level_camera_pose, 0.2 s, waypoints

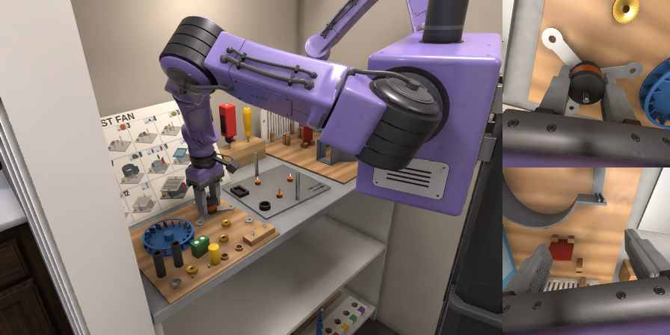R 206 351 1136, 0 100 0, -55 0 -84, 94. L -139 488 783, 0 100 0, -60 0 -80, 41. Base. Camera 522, -2 44 90, 100 5 0
R552588534500600500445500416094 L465622446500600500440500420041 B500500500

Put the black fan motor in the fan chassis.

L471618450500600500445500417031
